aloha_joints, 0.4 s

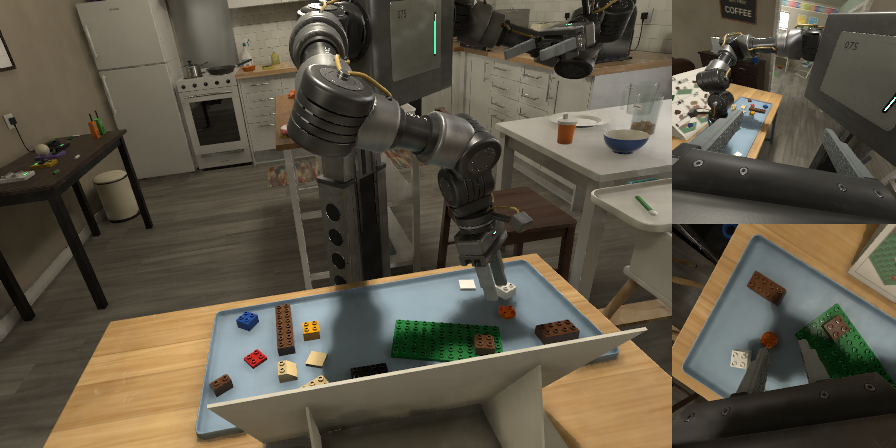R joints 75 48 -105 112 -56 -33 -40, 492 -302 84, 31 4 -95, 11 -99 0, 42. L joints 60 33 -39 115 -67 43 -120, 376 53 438, -51 -83 -22, -84 54 -6, 110. Torso joints 835. Camera 743 -934 568, -64 62 -46, 73 68 -10
[1.052, 0.577, -0.687, 2.004, -1.165, 0.743, -2.086, 1.00, 1.317, 0.844, -1.835, 1.948, -0.986, -0.571, -0.704, 0.38, 0.835]

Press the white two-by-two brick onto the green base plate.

[1.051, 0.578, -0.687, 2.004, -1.165, 0.743, -2.087, 1.00, 1.346, 0.558, -1.875, 1.968, -1.252, -0.641, 0.006, 0.38, 0.835]
